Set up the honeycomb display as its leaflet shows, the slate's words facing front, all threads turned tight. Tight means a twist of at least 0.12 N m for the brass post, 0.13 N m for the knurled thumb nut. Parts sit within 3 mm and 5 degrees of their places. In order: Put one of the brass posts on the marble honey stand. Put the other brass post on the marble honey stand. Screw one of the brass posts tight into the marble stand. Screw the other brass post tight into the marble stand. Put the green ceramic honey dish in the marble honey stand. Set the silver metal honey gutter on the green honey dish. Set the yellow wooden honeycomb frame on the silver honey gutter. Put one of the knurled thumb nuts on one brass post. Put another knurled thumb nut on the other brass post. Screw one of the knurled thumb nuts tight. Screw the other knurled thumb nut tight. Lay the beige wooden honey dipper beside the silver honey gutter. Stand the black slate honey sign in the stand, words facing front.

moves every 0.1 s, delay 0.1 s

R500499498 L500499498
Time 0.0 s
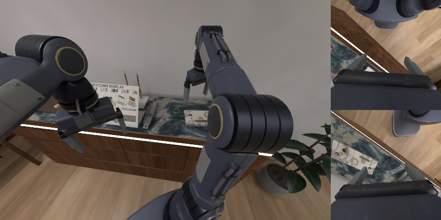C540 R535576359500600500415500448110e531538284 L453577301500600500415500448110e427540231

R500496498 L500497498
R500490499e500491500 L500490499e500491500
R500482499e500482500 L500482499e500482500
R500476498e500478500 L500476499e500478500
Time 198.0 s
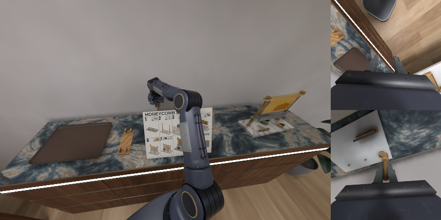C540 R483637421504597526401500513014e521568340 L377599274500600500447500415042e447539240

R473453463
R473453463
R473454461
R474456460
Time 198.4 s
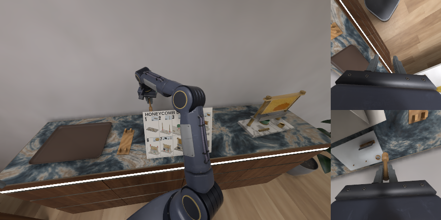C540 R471617406504596526401500513014e519558330 L376599273500600500452500412042e448540241

R474459458
R473460455
R475466452
R476473447
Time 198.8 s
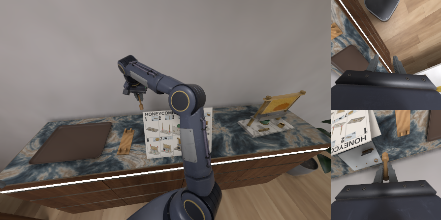C540 R460599388504596526401500513014e516552321 L376599273500600500452500412042e448540241

R479484444e502489482
R484498441e508489482
R491514442e513489482
R498528444
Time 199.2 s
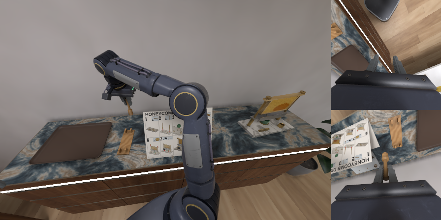C540 R451592368504596526401500513014e517547313 L376599273500600500452500412042e448540241

R504537449
R508541455
R509536464
R507527475
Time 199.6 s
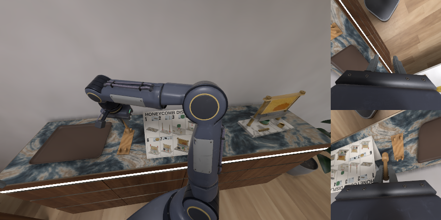C540 R451607344504596526401500513014e524543306 L376599273500600500452500412042e448540241

R505517484
R503508493
hold
hold
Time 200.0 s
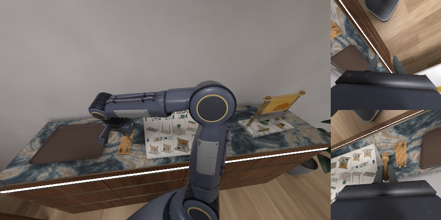C540 R453615336504597526401500513014e526543305 L376599273500600500452500412042e448540241

R501499499
hold
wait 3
B500499497
B499497489
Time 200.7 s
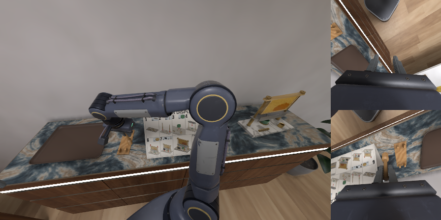C540 R453615336504597526401500513014e526543305 L376599273500600500452500412042e448540241

B498495478
B498492466
B497489454
B496486445
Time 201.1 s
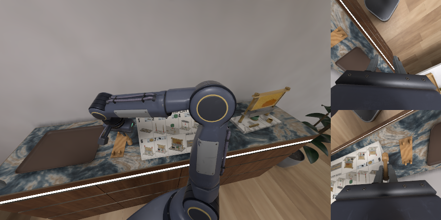C540 R453615336504597526401500513014e524543305 L376599273500600500452500412042e448540240

B495484436
B495483430
B494482424
B494481421
